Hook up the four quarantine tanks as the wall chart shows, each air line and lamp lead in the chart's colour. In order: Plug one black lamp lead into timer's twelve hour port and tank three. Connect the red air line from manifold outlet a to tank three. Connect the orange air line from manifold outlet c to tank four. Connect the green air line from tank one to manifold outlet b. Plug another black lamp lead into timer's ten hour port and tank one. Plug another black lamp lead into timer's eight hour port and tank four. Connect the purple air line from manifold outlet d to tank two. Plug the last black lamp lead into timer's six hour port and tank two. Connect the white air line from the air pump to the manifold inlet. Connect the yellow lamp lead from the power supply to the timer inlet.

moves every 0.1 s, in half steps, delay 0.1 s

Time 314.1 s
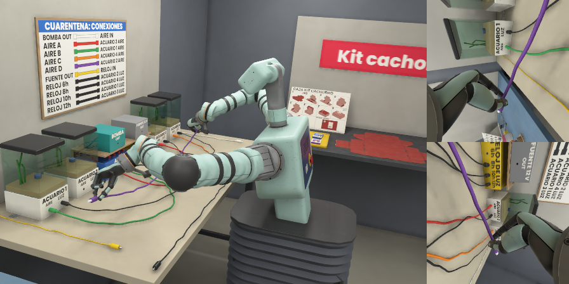C517 R490632712523571566406500533000t513531604i514547605m505538554e564580711 L422632520476571433594500467000t513471604i514454605m506462554e488590475

hold
R493502496e487514501 L497502505e488516505
R484506491 L490506514
R465514484 L482514530
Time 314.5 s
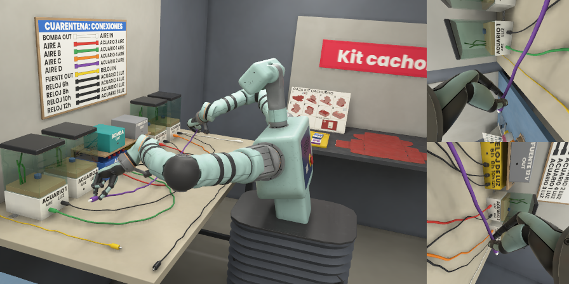C517 R489633711523571566406500533000t513531604i514547605m505538554e562582711 L421634521476571433594500467000t513471604i514454605m506462554e486593476

R450518476 L475518545
R439528463t500507498i501494498 L471528561
R432528453500498500500t500508498i501492498 L470530573500504500500t500492498i501507498m500500501
R435526448500488500500t501510497i502491497m500500499 L479528571500514500500t500491497i501508497
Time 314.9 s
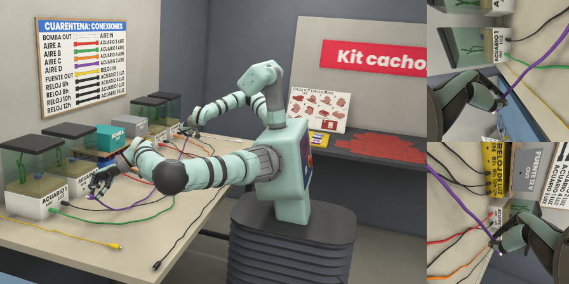C517 R476639705524571566406500533000t513531604i514547605m505538554e546586707 L415639532477571433594500467000t513471604i514454605m506462554e476600487

R446522446498478499500t501511497i502489496 L489520563501524498500t501490497i502510497m500500499
R463514453498470499500t501513496i502488495 L497512551501530498500t501488496i502511496
R475508462498464499500t501514495i502487494m500500499 L502508540501534498500t501487496i502512495
R480508468499464498500 L503506534501536496500t501485495i502513494
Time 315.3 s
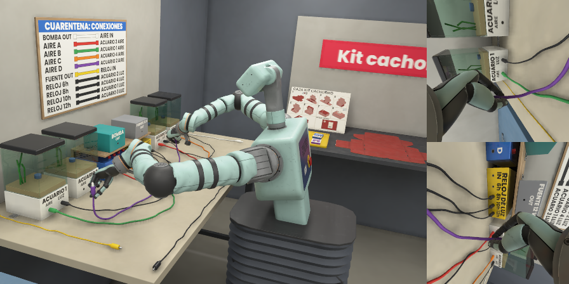C517 R465643695513571569401502516000t513531604i514547605m505538554e540589704 L412644545466571438587498450000t513470604i514455605m506462553e474604491

R480508468497464497500 L504506532499536496500
R480506468497464497500e503502503 L502506532499534498500
R481506470499464498500 L502506532501534496500t501490497i502510497
R482504468499464498500 L504506532499534496500t501492497i502509497
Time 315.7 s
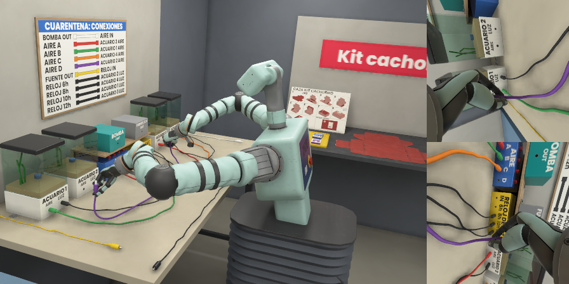C517 R459646688496572569401505489000t513532604i514548605m506538553e540590704 L411646553453572448570495429000t513469604i514454605m506462553e474605490

R482504468499464496500 L504504532499534498500t501490497i502510496e499498502
R482504468499464496500 L503504534499534498500t501491497i501509496
R482504468499466498500 L504504532499534496500t501490497i501510496
R481504470499466498500 L502504532499534496500t501489496i502512495
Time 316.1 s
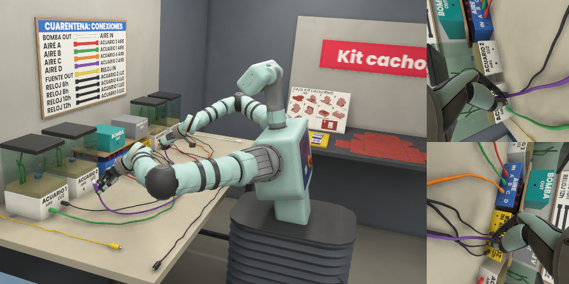C517 R454647681480573566408508463000t513532604i514548605m506538553e540591704 L411647561443572461549492413000t513469604i514453605m506462553e474604490

R481504470501464496500 L502504532499534498500t501487496i502514495
R482504468501464496500 L504504532499534498500t501486495i502515494
R482502468499464498500 L503502534497534497500t501487496i502513495
R482502468501466498500 L503500534496534499500t501489496i502512495
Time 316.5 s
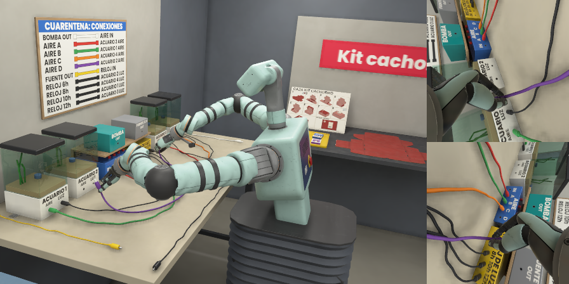C517 R448649673465573559421511439000t513532604i514548605m506538553e539592704 L411649569436573476525489404000t513469604i513454606m506462553e474604491

R482502468501466496500 L504500532497534497500t501490497i502511496
R482502468501464496500 L504502532497534497500t501489496i502512495
R482500468501464498500 L502504532496534499500t501490497i502511496
R481502470502466499500 L500504531498532499500t501489496i502512495
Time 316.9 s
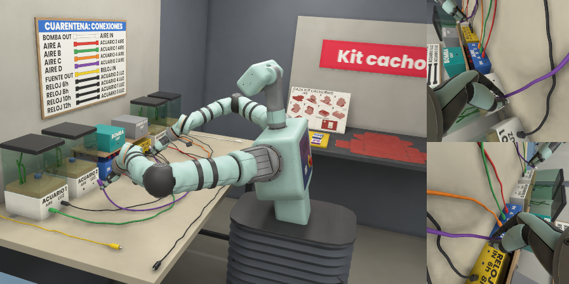C517 R443650666453574548441514421000t513532604i514548605m506538553e535592702 L411650577433574490499486401000t513469604i513453606m506462553e472604494

R480506474503466497500e471492478 L497508528498532499500t501487496i502513495
R479510480503468497500 L494512523498530499500t501486495i502515494
R477514484502472499500 L492514521498526499500
R476518487500476500500 L489518518498522501500i503515494
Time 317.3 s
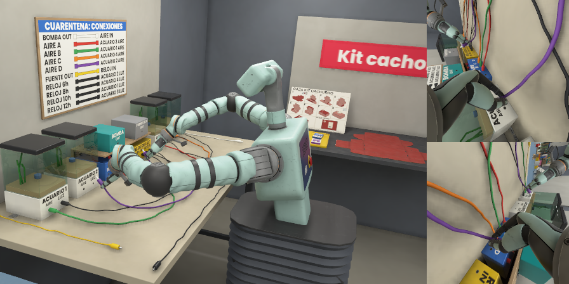C517 R438652661444574537462517409000t513532604i514548605m506538553e530591698 L410653583433574505476485404000t513469604i513453606m506462553e470607499

R477524492500480500500 L488522515498518501500
R480526499502488501500 L486522513498512499500
R484522500502494501500 L487520509498506499500t501489496i502513495
R489516501 L492514506499502502500t500493498i500509497
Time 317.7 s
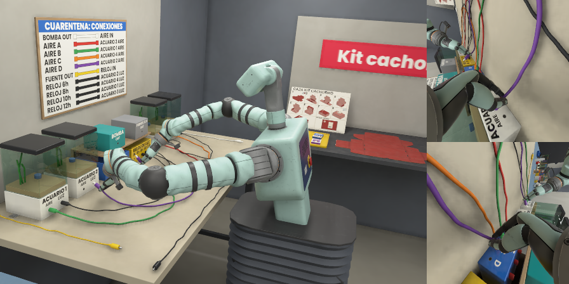C517 R432658659441575530474517405000t513533604i514548605m506538553e526598695 L406659587434575511465483408000t514469604i515453606m506462553e468611504

R496510501 L497508503t500494498i500508497
Rt501510496i502487495 Lm500500501
Rt500506498i501491497
Rt500505499i501492498
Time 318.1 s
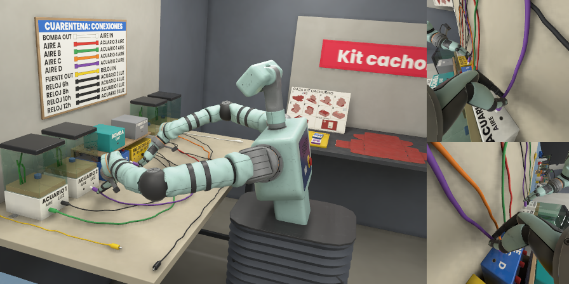C517 R430661659440575530475517405000t513532604i514548605m506538553e526600695 L405661587434574512464483408000t513469604i514453606m506462553e468613504

Rm500500501
hold
hold
hold
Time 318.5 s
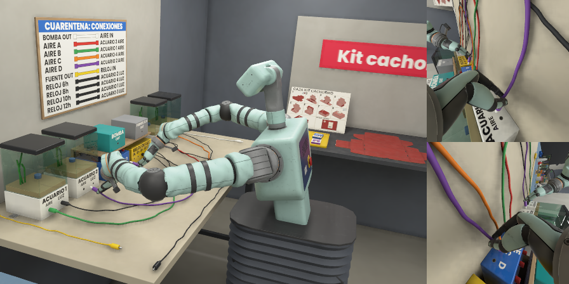C517 R430661659440574530474517405000t513532605i514548606m506538554e526600695 L405661587434574512465483408000t513470604i514453606m506462554e468613504

hold
hold
hold
hold
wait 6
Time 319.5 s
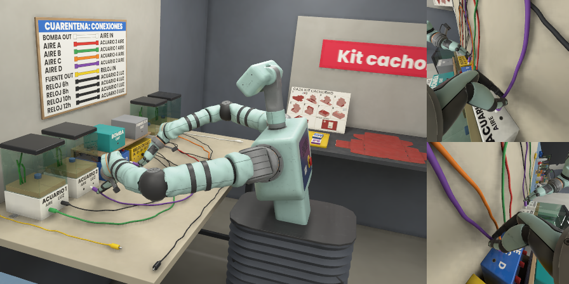C517 R431661659440574530474517405000t513532605i514548606m506538554e526600695 L405661587434574512465483408000t513470604i514453606m506462554e468613504

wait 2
R501500504 L501498498
R497504510 L497500497
R495510517 L490504497
R494512523 L485506496
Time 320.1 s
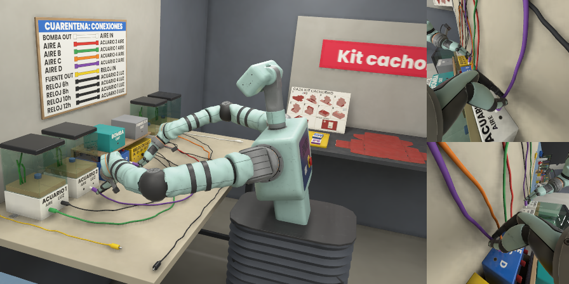C517 R430662661440575530475517405000t513532605i514548606m506538554e526602695 L404661587434574511465483408000t513470604i514453606m506462554e468613505

R494512521 L487506494
R496508515 L493502496
hold
hold
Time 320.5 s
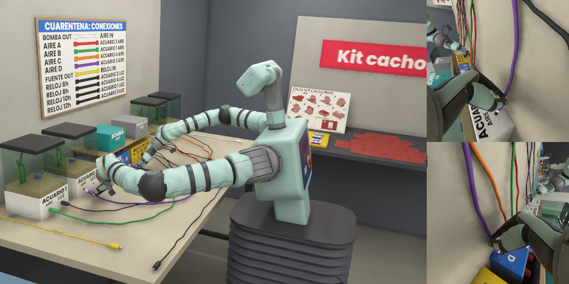C517 R428665665440575530475517405000t513532605i514548606m506538554e526605695 L401663586434574512465483408000t513470604i514453606m506462554e468615506

hold
hold
hold
hold
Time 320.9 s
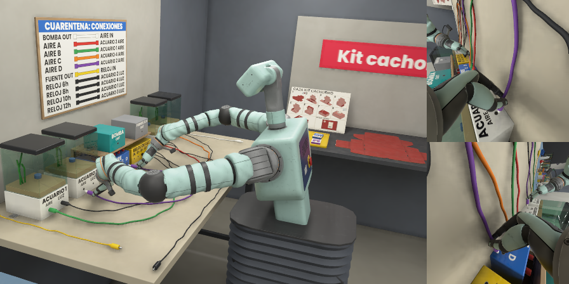C517 R428665665440575530474517405000t513532605i514548606m506538554e526605695 L401663586434574511465483408000t513470604i514454606m506462554e468615506

hold
hold
hold
hold
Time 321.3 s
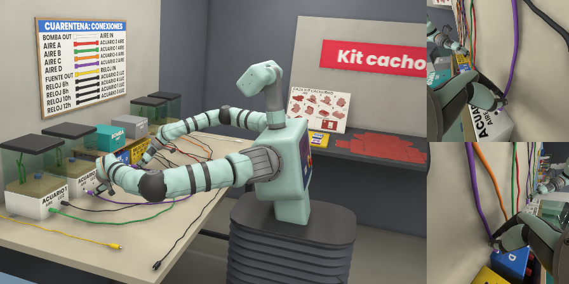C517 R428665665440574530474517405000t513532605i514548606m506538554e526605695 L401663586434574511465483408000t513470604i514454606m506462554e468615506

hold
hold
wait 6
R500490494 L499492504
R495482488 L496490507
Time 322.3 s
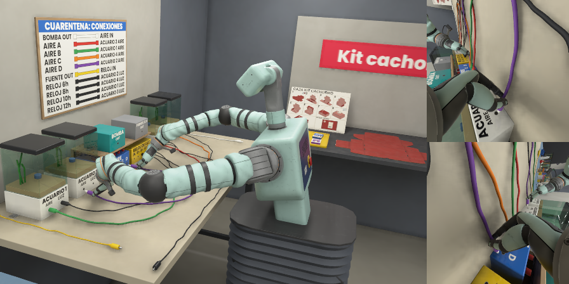C517 R428665665440575530474517405000t513532605i514548606m506538554e525605694 L401663586434574511465483408000t513470604i514454606m506462554e468615506

R494486490 L496490507
R495494497 L497494505
R496494501 L497496503
R498494501 L497496503
